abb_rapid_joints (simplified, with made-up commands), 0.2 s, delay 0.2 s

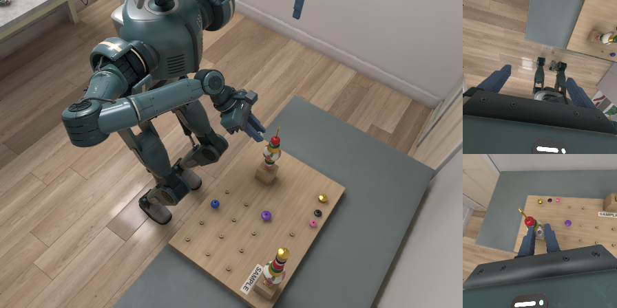R joints 129 51 -109 125 -101 60 60, 480 -135 279, 66 24 -71, 34 -94 0, 20. L joints 155 33 -120 79 -41 110 -139, 391 214 457, 0 0 -100, 0 -100 0, 110. Torso joints 351. Base. Camera 741 -745 1118, -28 50 -82, 82 57 7
T_ROB_R: MoveAbsJ [129.0,51.1,-109.1,124.6,-101.2,59.7,60.1], v10, fine, tool0;
T_ROB_R: g_MoveTo 19.9;
T_ROB_L: MoveAbsJ [154.8,33.1,-120.2,79.4,-41.1,110.4,-139.2], v10, fine, tool0;
T_ROB_L: g_MoveTo 110.0;
Set_torso [351.4];
Set_base [0.0,0.0,0.0];

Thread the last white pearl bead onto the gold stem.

T_ROB_R: MoveAbsJ [131.4,43.3,-105.3,116.7,-94.3,62.3,58.6], v200, fine, tool0;
T_ROB_R: g_MoveTo 17.1;
Set_base [-0.1,0.0,0.0];
